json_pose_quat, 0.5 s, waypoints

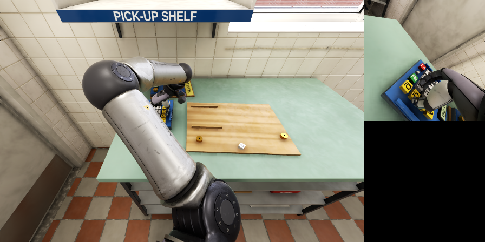R 345 -463 50, -2 -2 -100, 92 39 -3, 31, tips 13 17 104, 19 60 105, 5 61 104, -9 34 55. Base. Head -67 45. Camera 81 -75 459, 28 -66 -70, -92 -39 0
{"arm": {"position": [0.345, -0.463, 0.050], "rotation": [0.005, -0.554, -0.832, 0.013], "gripper": 0.031, "thumb": [0.013, 0.017, 0.104], "index": [0.019, 0.060, 0.105], "middle": [0.005, 0.061, 0.104], "ring": [-0.009, 0.034, 0.055]}, "base": [0.000, 0.000, 0.000], "head": [-1.168, 0.778]}

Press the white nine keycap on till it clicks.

{"arm": {"position": [0.342, -0.462, 0.032], "rotation": [0.010, -0.560, -0.829, 0.013], "gripper": 0.032, "index": [0.021, 0.063, 0.106], "middle": [0.006, 0.063, 0.107]}}
